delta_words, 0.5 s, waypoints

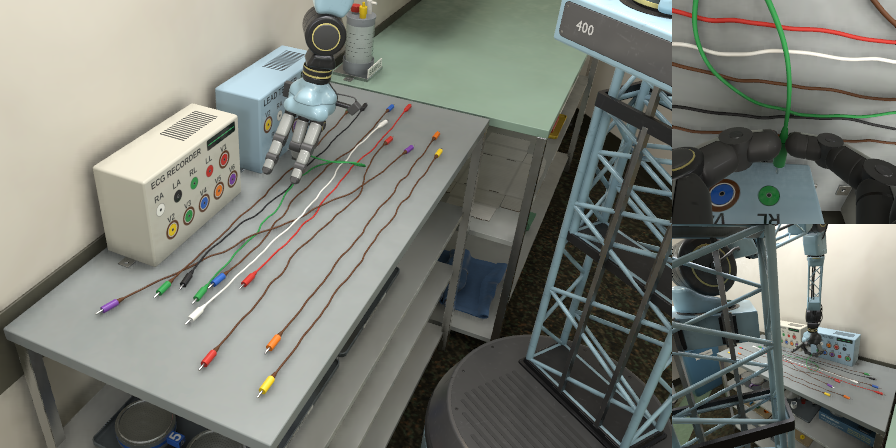R -41 744 1316, -13 99 -3, -34 -7 -94, 3, tips 0 -15 158, 30 124 157, 0 11 160, -30 126 155. Base. Camera 790, 2 57 82, 100 -4 0

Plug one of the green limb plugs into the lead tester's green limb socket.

R left 27 up 2 away 17 tipnear 1 tipright 2 close 3t500510493i500502498m500482490r500500500 B500500500
